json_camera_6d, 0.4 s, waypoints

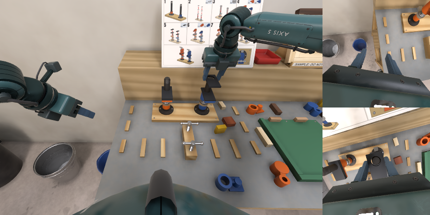R 204 -123 545, 2 52 85, 100 1 -3, 45. L -259 15 444, 18 30 94, 94 24 -25, 56. Base. Head 0 44. Camera 501, 0 -72 -69
{"right": {"position": [0.204, -0.123, 0.545], "rotation": [0.025, -0.854, 0.519, 1.000, 0.013, -0.027], "gripper": 0.045}, "left": {"position": [-0.259, 0.015, 0.444], "rotation": [0.299, -0.924, 0.239, 0.938, 0.238, -0.252], "gripper": 0.056}, "base": [0.000, 0.000, 0.000], "head": [-0.001, 0.767]}

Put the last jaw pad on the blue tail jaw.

{"right": {"position": [0.204, -0.099, 0.569], "rotation": [0.026, -0.854, 0.519, 1.000, 0.013, -0.028], "gripper": 0.037}, "left": {"position": [-0.259, 0.015, 0.444], "rotation": [0.299, -0.924, 0.239, 0.938, 0.238, -0.252], "gripper": 0.056}, "base": [0.000, 0.000, 0.000], "head": [-0.001, 0.767]}
